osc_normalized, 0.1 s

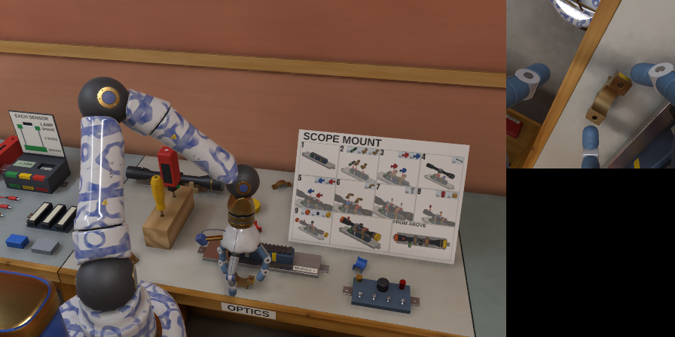R 275 -195 46, -21 2 -98, 98 -6 -21, 82, tips 0 -49 147, 42 24 147, -42 24 147. Base. Camera -489 -423 915, 80 20 -57, 22 -98 -3

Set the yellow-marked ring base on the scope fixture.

[-0.003, 0.001, -0.015, 0.000, 0.000, 0.000, -0.16, 0.000, 0.000, 0.000, 0.000, 0.000, 0.000, 0.000, 0.000, 0.000, 0.000, 0.000, 0.000]
